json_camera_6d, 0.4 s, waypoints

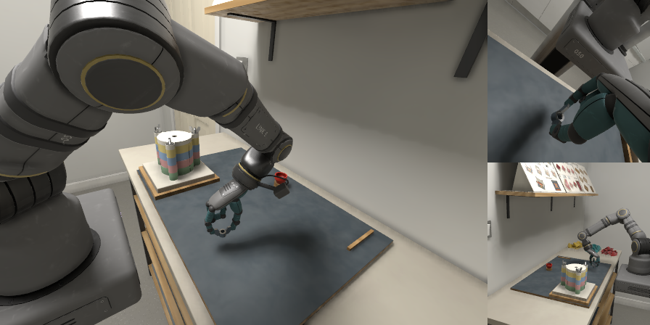R -47 145 484, -5 89 45, -95 10 -30, 20, tips 13 16 104, 13 62 105, 5 36 55. Base. Camera 409, 5 -89 -45
{"arm": {"position": [-0.047, 0.145, 0.484], "rotation": [0.316, 0.437, -0.842, -0.947, 0.097, -0.305], "gripper": 0.020, "thumb": [0.013, 0.016, 0.104], "index": [0.013, 0.062, 0.105], "middle": [0.005, 0.036, 0.055]}, "base": [0.000, 0.000, 0.000]}

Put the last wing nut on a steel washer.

{"arm": {"position": [-0.095, 0.033, 0.522], "rotation": [0.064, 0.446, -0.893, -0.997, -0.014, -0.078], "gripper": 0.006, "thumb": [0.013, 0.027, 0.102], "index": [0.014, 0.052, 0.103], "middle": [0.005, 0.037, 0.053]}, "base": [0.000, 0.000, 0.000]}
